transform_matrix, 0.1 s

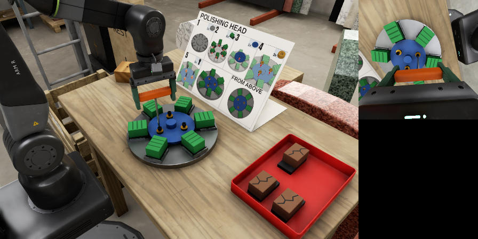R 394 -60 164, -2 -1 -100, -96 29 2, 95. Base. Camera 67 -642 631, 44 63 -64, 79 -61 -6
matrix: -0.293 -0.956 -0.018 0.394 -0.956 0.294 -0.008 -0.060 0.013 0.015 -1.000 0.164; gripper: 0.095
base: 0.000 0.000 0.000

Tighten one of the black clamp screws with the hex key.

matrix: 0.198 -0.980 -0.013 0.395 -0.980 -0.198 -0.015 -0.060 0.012 0.016 -1.000 0.163; gripper: 0.085
